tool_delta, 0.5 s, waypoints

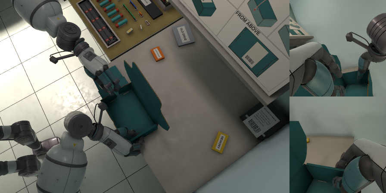R -85 893 144, 50 81 31, 52 1 -85, 3, tips 23 49 151, 29 72 153, 6 73 153. L -187 796 313, 37 76 -54, -68 61 39, 22, tips 22 -35 153, 30 -77 154, 6 -78 155. Base. Camera 934, -6 94 33, 100 6 0

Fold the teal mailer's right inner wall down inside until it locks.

R498500504500499500497t502527488i500481492m501493496 L492474534491488533498t500498500i500499500m500501499 B500500500
